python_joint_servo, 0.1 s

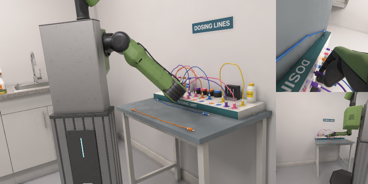R joints -11 44 102 -23 -31, 527 -444 869, 62 -68 -38, 73 68 -3, 1, tips 15 35 124, 16 57 125, 7 45 63, -10 43 56. Torso joints 696. Base. Camera -1052 -422 1220, 97 17 -19, 15 -98 -9
arm.servo_j([-0.192, 0.771, 1.772, -0.396, -0.537])
arm.gripper.move(0.001)
arm.move_thumb(0.015, 0.035, 0.124)
arm.move_index(0.016, 0.057, 0.125)
arm.move_middle(0.007, 0.045, 0.063)
arm.move_ring(-0.010, 0.043, 0.056)
torso.move(0.696)
base.move(0.000, 0.000, 0.000)

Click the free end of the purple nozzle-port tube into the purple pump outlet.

arm.servo_j([-0.192, 0.766, 1.758, -0.392, -0.540])
arm.gripper.move(0.000)
arm.move_thumb(0.020, 0.061, 0.113)
arm.move_index(0.022, 0.028, 0.110)
arm.move_middle(0.007, 0.045, 0.062)
